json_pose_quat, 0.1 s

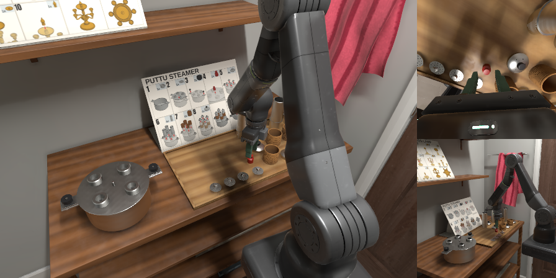R 494 -74 64, 0 0 -100, 60 -80 0, 39. Base. Camera -124 322 703, 73 -27 -63, -35 -94 -1
{"arm": {"position": [0.494, -0.074, 0.064], "rotation": [0.001, -0.949, -0.316, 0.000], "gripper": 0.039}, "base": [0.000, 0.000, 0.000]}

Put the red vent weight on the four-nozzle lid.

{"arm": {"position": [0.494, -0.074, 0.047]}}
